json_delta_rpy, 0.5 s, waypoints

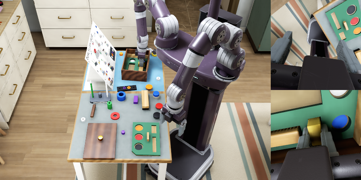R -42 -454 862, -2 -4 -100, -82 -58 4, 23. L 436 150 1117, 0 0 -100, 0 -100 0, 94. Base. Camera 1167 599 2190, -52 -48 -70, -67 74 0

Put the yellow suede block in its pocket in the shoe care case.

{"right": {"position": {"x": -1.0, "y": -1.9, "z": -9.2}, "rotation": {"roll": 2.6, "pitch": -1.0, "yaw": -0.1}, "grip": 0.18}, "left": {"position": {"x": 0.0, "y": -0.1, "z": 0.0}}, "base": {"forward": -0.2, "left": 0.0, "turn_left": 0.0}}
